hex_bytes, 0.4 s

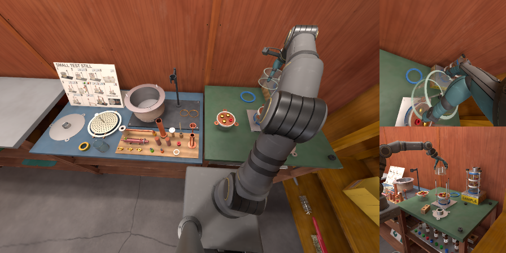R 387 366 525, 0 100 0, 59 0 81, 81, tips 13 -14 101, 19 92 103, 3 90 105. Base. Camera 667, 0 84 54, 100 0 0

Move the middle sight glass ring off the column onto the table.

B9F803AE380080080007E800800800800800800800800800800800800
